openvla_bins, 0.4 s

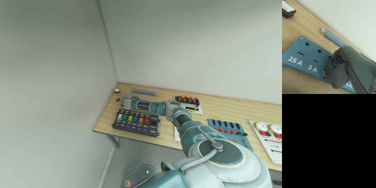R -66 93 893, 2 56 83, 29 -80 54, 0, tips 18 38 106, 19 53 108, 6 43 74, -10 40 65, -21 39 59. Base. Camera 750, 0 -66 -75

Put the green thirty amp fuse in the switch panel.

128 121 120 128 128 128 0 129 137 120 130 120 120 128 128 126 128 128 126 129 129 126 128 128 128
